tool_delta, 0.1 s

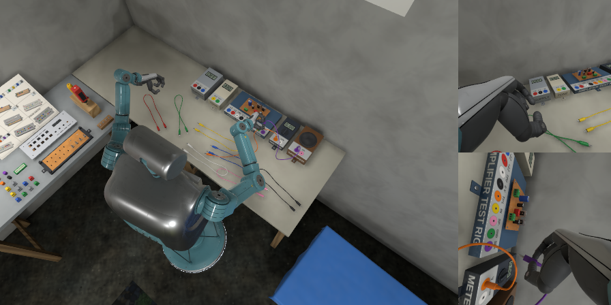R 155 1378 847, 78 63 0, 7 -9 99, 1, tips 18 35 106, 19 56 108, 6 45 62. L -410 1262 1002, 44 87 -23, -47 0 -88, 9, tips 17 -30 106, 18 -64 108, 6 -43 74. Base. Camera 1527, -3 90 44, 100 3 0

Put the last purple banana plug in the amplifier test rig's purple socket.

R515523522496485496499t500511493i502488493m500500500 L500500500500500500501t500500500i500500500m500500500 B500500500
